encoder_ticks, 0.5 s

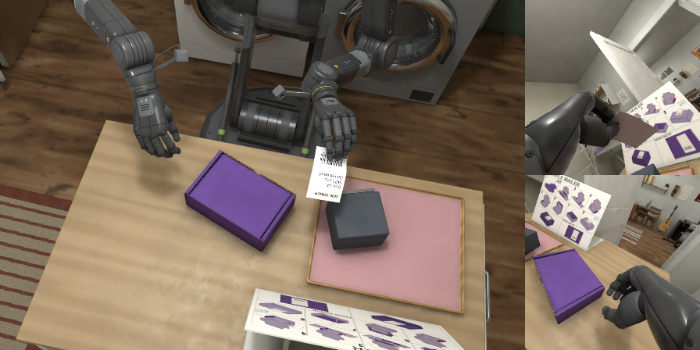R joints 66 48 -69 102 60 -51 48, 536 -126 972, 0 35 -93, 97 22 9, 20, tips 15 30 124, 21 64 125, 4 64 125, -13 65 122, -27 67 109. L joints 4 14 -23 119 -71 -48 68, 509 221 1028, 86 33 -38, -36 -13 -92, 0, tips 15 -44 122, 20 -55 125, 5 -54 125, -12 -51 121, -27 -52 109. Torso joints 331. Base. Camera 1121 166 1988, -48 -7 -87, -23 97 5
2800,2590,1259,3208,2734,1469,2595,20,15,30,124,21,64,125,4,64,125,-13,65,122,-27,67,109,2095,2206,1785,3401,1239,1498,2823,0,15,-44,122,20,-55,125,5,-54,125,-12,-51,121,-27,-52,109,331,0,0,2048

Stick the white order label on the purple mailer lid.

2800,2590,1259,3208,2734,1469,2595,20,15,29,125,21,64,125,4,64,125,-13,65,122,-27,67,109,2125,2187,1673,3344,1223,1596,2884,0,17,-59,116,20,-45,121,4,-49,122,-12,-51,121,-27,-53,109,331,0,0,2048
